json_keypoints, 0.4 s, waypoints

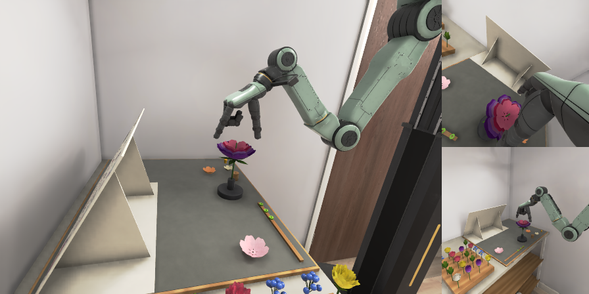R 592 177 227, 0 0 -100, 92 38 -1, 81, tips 19 -12 148, 19 124 149, 8 53 89, -13 48 80. Base. Camera 577 836 391, 9 -95 -31, -99 -13 9
{"arm": {"points": [592.7, 177.0, 346.7, 545.3, 157.3, 227.0, 639.0, 195.8, 226.4], "thumb": [19.3, -12.0, 147.7], "index": [19.4, 124.3, 148.6], "middle": [8.2, 52.5, 89.5], "ring": [-13.3, 48.4, 79.6]}, "base": [0.0, 0.0, 0.000]}

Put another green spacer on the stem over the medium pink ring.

{"arm": {"points": [546.9, 233.4, 321.0, 510.2, 218.3, 201.2, 582.5, 247.5, 200.8], "thumb": [19.4, 6.3, 148.7], "index": [19.4, 109.8, 150.4], "middle": [8.2, 52.5, 89.6], "ring": [-13.2, 48.4, 79.7]}, "base": [-0.4, 0.0, 0.000]}
